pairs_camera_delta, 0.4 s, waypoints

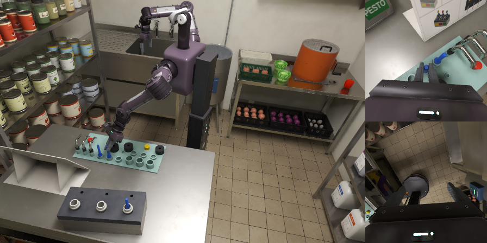R -285 -581 1887, -5 77 63, 44 -55 71, 110. L -431 153 1377, -49 84 22, -63 -52 58, 11. Base. Camera 1109, 6 -77 -63

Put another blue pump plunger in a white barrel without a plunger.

R: position x=+0 y=+0 z=+0 | L: position x=+8 y=-105 z=-85 rotation rx=+0.2 ry=-0.2 rz=+0.3 grip=-4
